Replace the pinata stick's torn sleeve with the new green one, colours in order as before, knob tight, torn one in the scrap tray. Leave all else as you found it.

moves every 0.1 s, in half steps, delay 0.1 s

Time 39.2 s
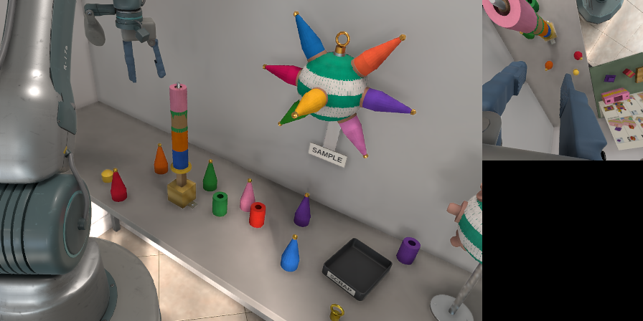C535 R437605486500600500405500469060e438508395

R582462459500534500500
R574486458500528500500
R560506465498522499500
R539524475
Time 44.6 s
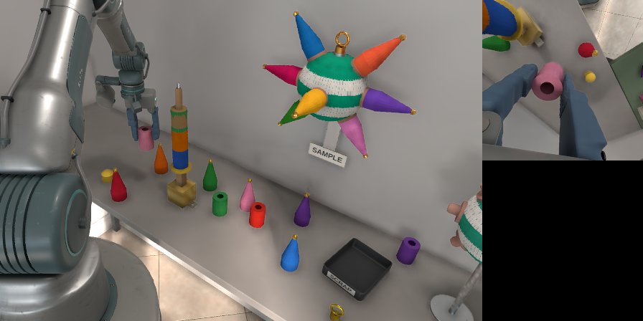C535 R431659491500600500400500497044e435532416

R487602501
R489598500
R492590499
R496576498
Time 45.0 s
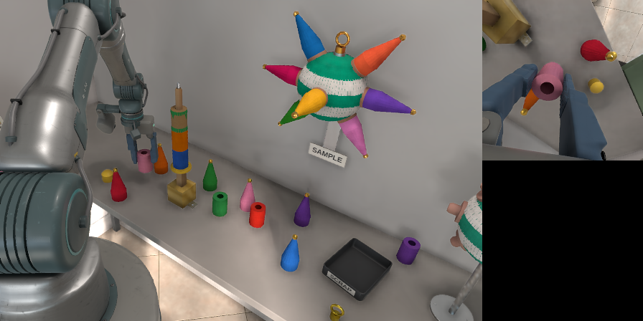C535 R428681492500600500400500497044e433546424

R499558497
R501538498
R501524498
R502516496
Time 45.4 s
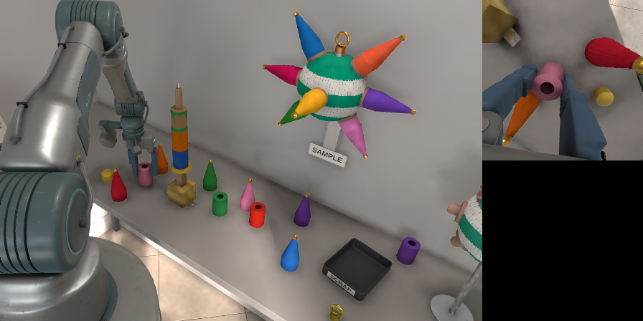C535 R428693492500600500400500497044e432556428

R501512498
R501506498
hold
hold
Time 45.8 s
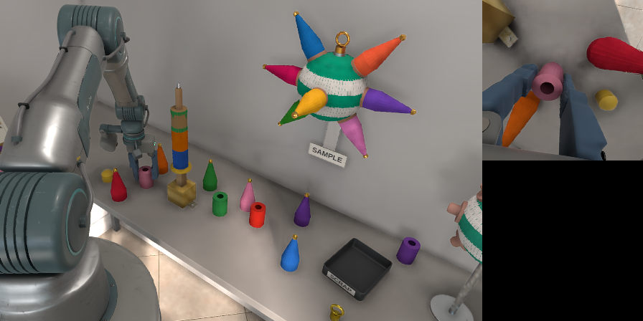C535 R428696492500600500400500497044e432558429

hold
R501498498500500500510
hold
R502498496500500500516
R500496496
hold
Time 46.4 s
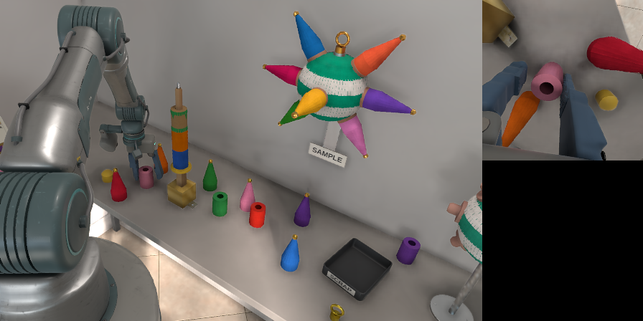C535 R428696492500600500400500497060e432559429

hold
hold
hold
R496482498
R493464497
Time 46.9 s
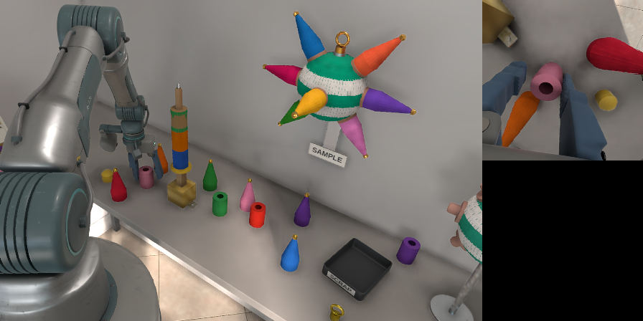C535 R428696492500600500400500497060e432558429

R493438497
R497420497500498500500
R503402497500496500500
R507392499500494500500
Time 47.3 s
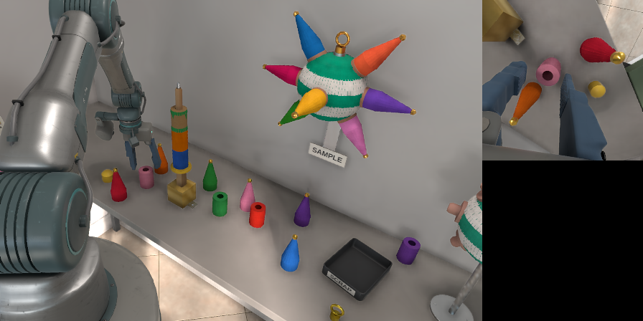C535 R427683492500600500400500496060e432550426

R511386500500492500500
R514386502500492500500
R518388503498492499500
R520388504498494499500
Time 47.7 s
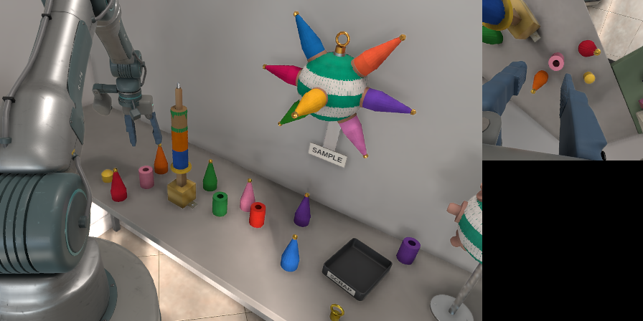C535 R429660492500600501400500491060e433535419

R524388504498492499500
R529388503500492500500
R534388501500492500500
R537390500500492500500
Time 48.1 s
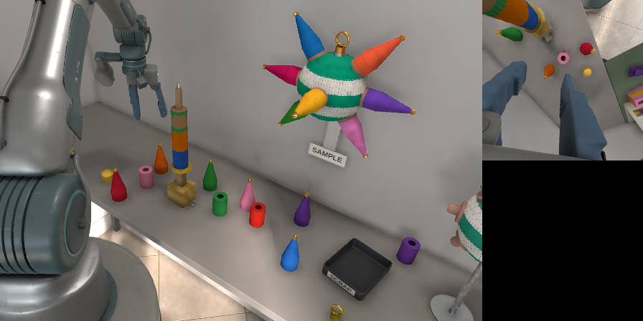C535 R434637494500600501401500486060e436525411

R541392496498492499500
R543394490498494499500
R545398480498494499500
R550404469500492500500
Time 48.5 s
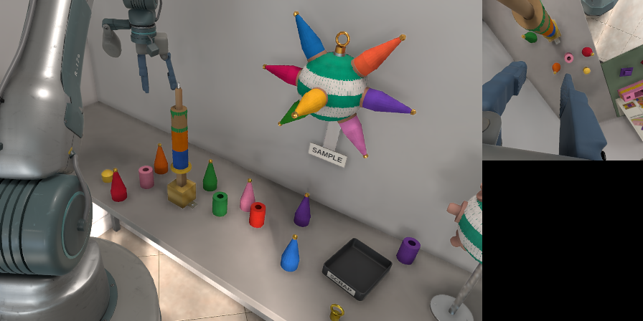C535 R443615494500600500402500480060e440517405

R556416450500492500500
R556430435500492500500
R547454429
R539478434498498499500
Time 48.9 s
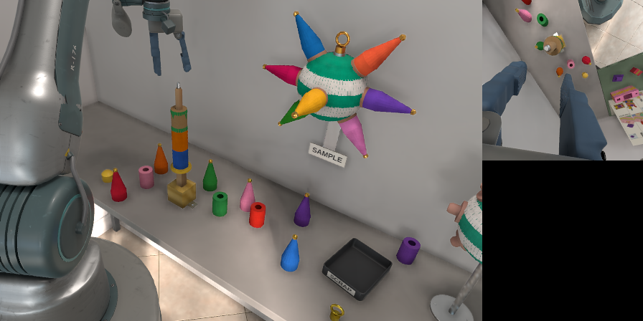C535 R454599483500600501403500475060e444507393

R526504453
R516524472
R506544485
R502556494
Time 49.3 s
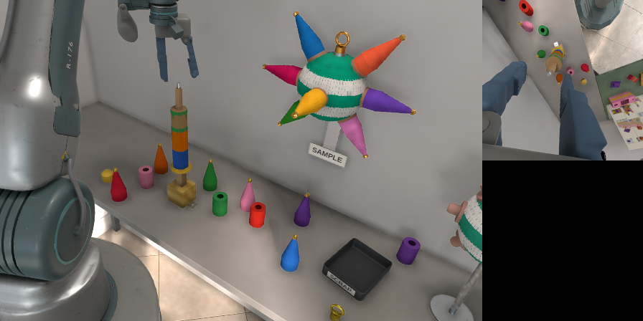C535 R459601475500600500403500474060e446502386

R502564496
R501568498
R502566496
R500562496
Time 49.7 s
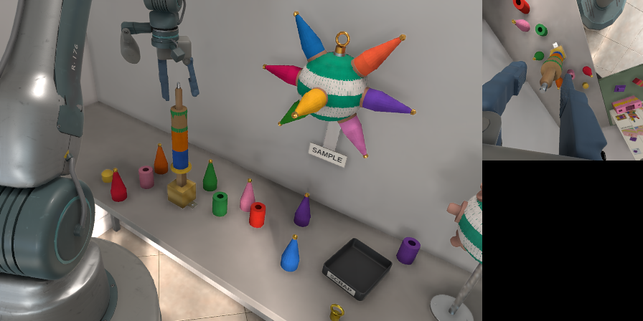C535 R459615475500600500403500474060e447505390

R502550496
R503536499
R505524498
R505518498
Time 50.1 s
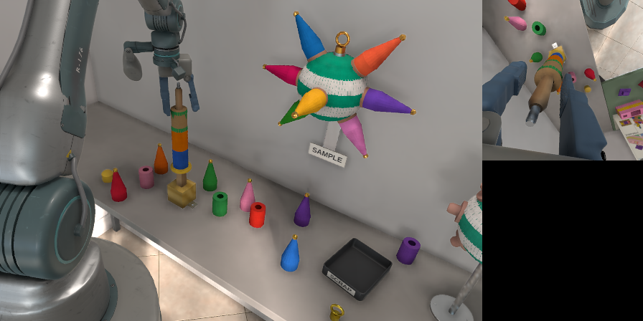C535 R459625475500600500403500475060e448508395

R505508498
hold
hold
R501496498500498500482
hold
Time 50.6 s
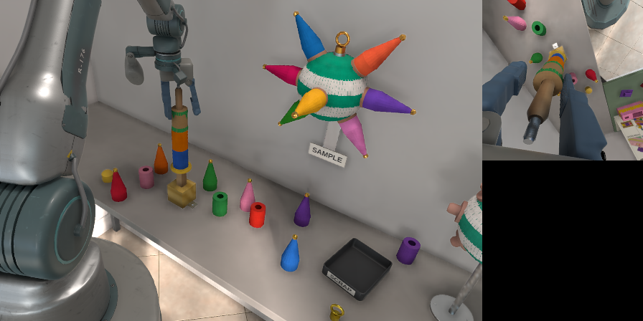C535 R460627475500600500403500475060e448509396

hold
R500498496
hold
R500498496502500501496
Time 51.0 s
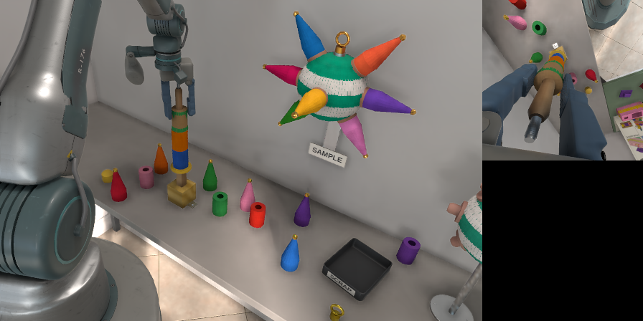C535 R460627475500600500404500474044e448510396

hold
hold
hold
hold
R501484498
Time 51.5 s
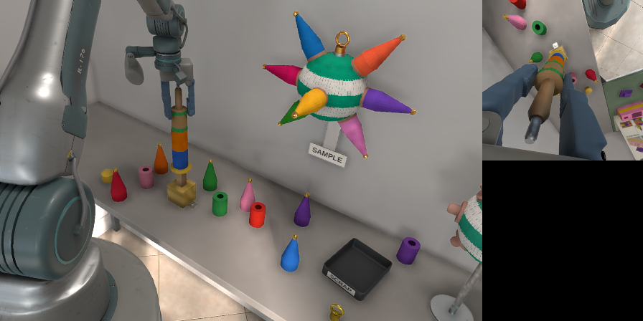C535 R460627475500600500404500474043e448509396

R502468496
R502448496
R502436496
R502424496
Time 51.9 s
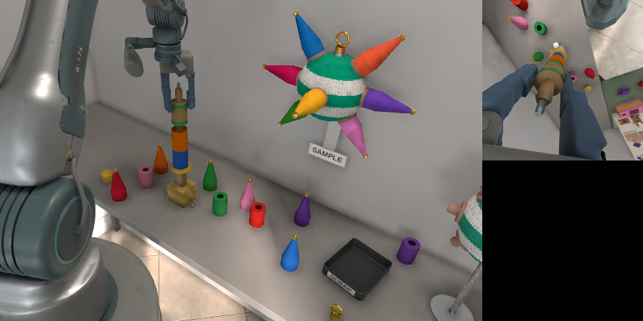C535 R460620475500600501404500474043e448507393

R500418496
R500416496
R500418496
R502420496
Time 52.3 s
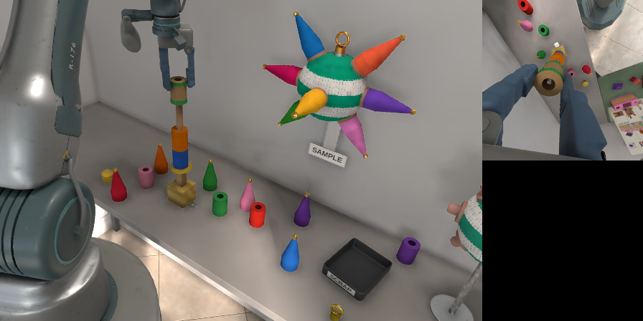C535 R460604475500600501404500474043e447503388

R502426496
R502440496
R500460496
R499480497
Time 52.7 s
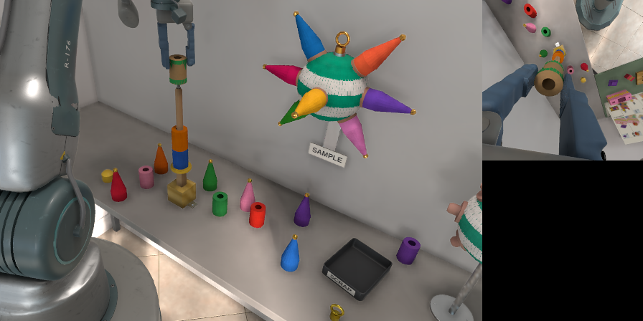C535 R460591475500600501404500474043e447500383

R501492498
hold
hold
R509492484500502500500
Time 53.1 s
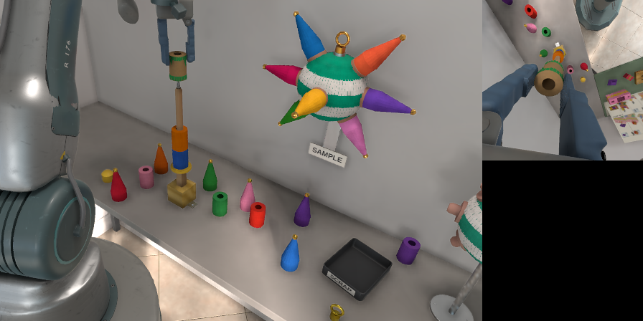C535 R460589475500600500404500474043e447500383

R519486471
R533488453500500500500
R546494437
R555502421498498499500
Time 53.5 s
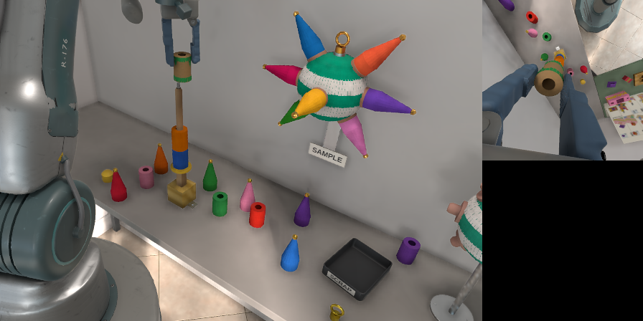C535 R465588469500600500403500474043e447498379

R560506410498496499500
R559512406498494499500
R556516404
R553520405501496498500
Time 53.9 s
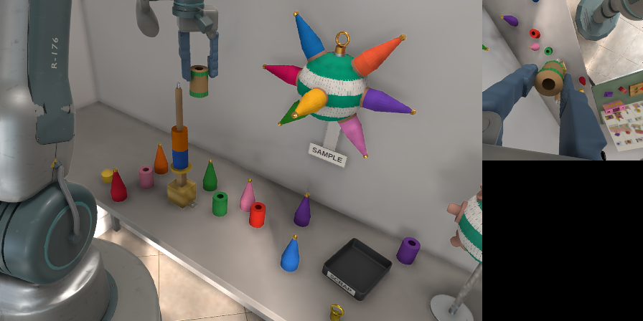C535 R477590451499600500404499471043e450493367

R553522405501496498500
R553526405498496499500
R552530407498496499500
R553536410498494499500
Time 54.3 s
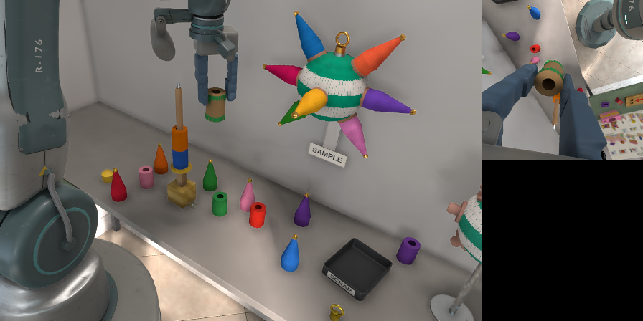C535 R488595432499600501405499469043e450489355

R552538411
R555542415499496497500
R558544418499496497500
R562548426498496499500
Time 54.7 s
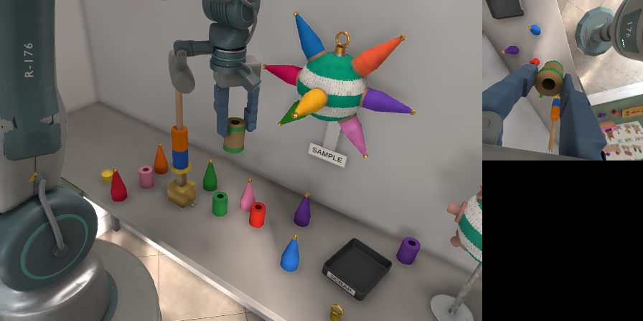C535 R499604414499600501406500465043e451488349

R565554432498496499500
R572558442497496497500
R576560449499496497500
R580562460499496497500
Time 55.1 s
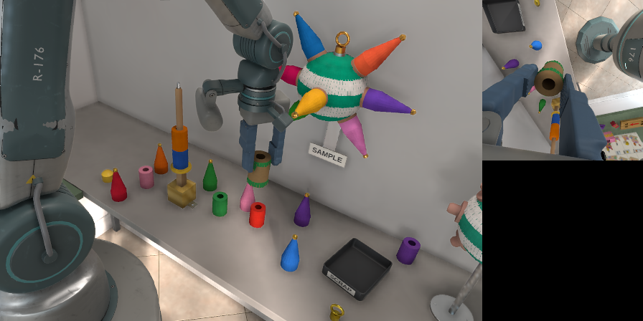C535 R513616401499600500407500463043e458489350

R583562468499496497500
R585564477499494497500
R586562486
R589562494499496497500
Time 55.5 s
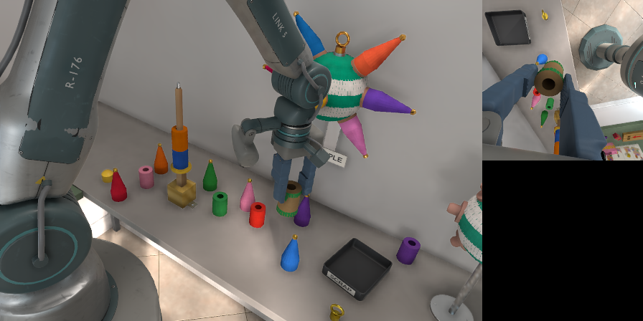C535 R530629395499600500409499459043e474495356

R589562500499496497500
R588562507501496498500
R589562511501496498500
R587562515501496498500
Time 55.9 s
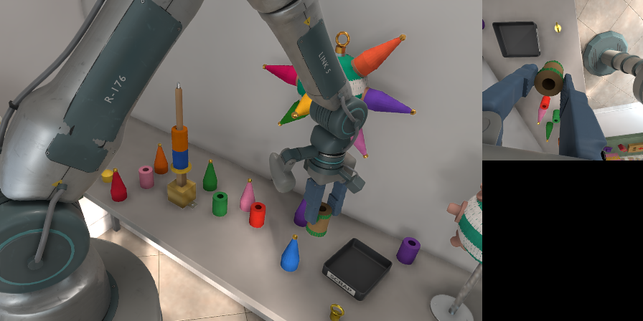C535 R549642395499600500410499457043e491505362

R586564517499496497500
R585564520499494497500
R582568522
R578572522502496496500
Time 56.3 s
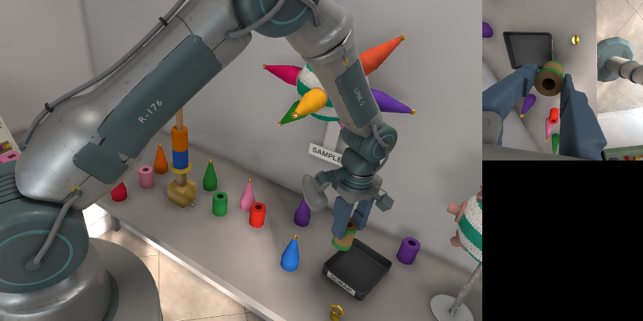C535 R567656398499600499411498454043e507520367

R571574521
R557572520
R539568516
R521552511
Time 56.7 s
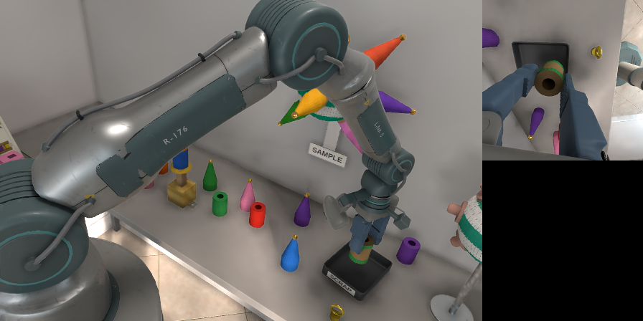C535 R580672402499600500412499453043e518538371

R510534507
R501516503
hold
hold
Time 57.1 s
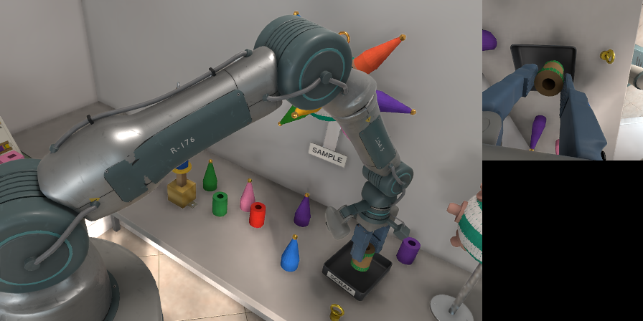C535 R583678403500600500412500453043e522545372

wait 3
R497496501
R495496502
hold
hold
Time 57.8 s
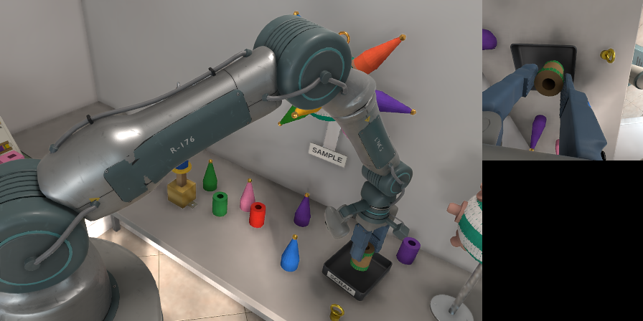C535 R582678403500600500412500453043e522545373

hold
R498512499496500498500
R501528498491500496500
R501544498
R500546500497500497500
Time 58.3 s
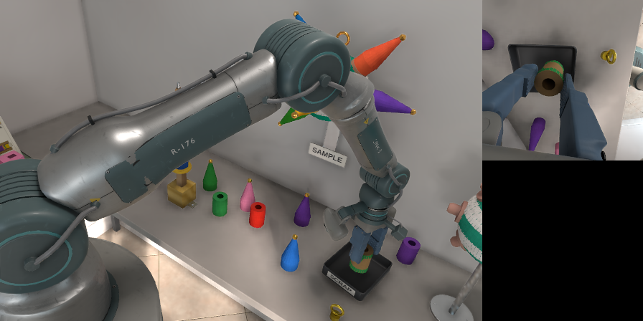C535 R583681403501600497412499453043e522548374

R496540498
R496526498
R498518499
R498512499
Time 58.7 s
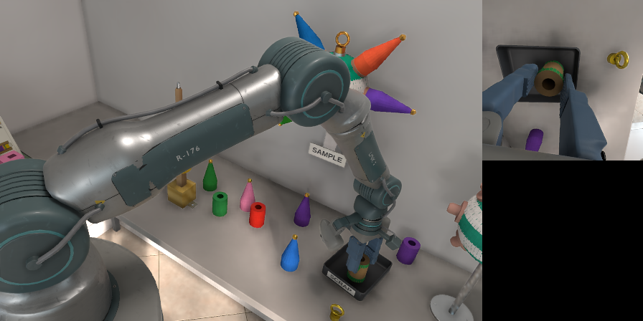C535 R583690403502600496412500453043e524554376

R496508498
hold
hold
R498498499500500500510
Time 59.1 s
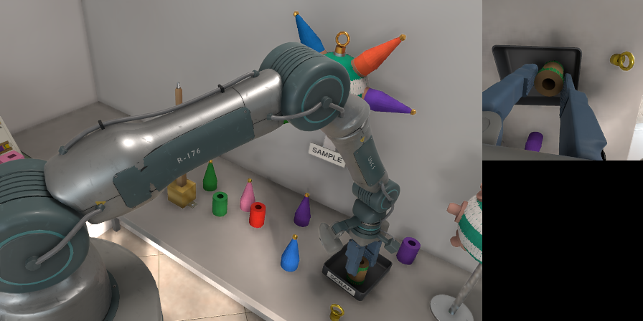C535 R583692403502600496412500453043e525555376

hold
R498498499500500500516
hold
hold
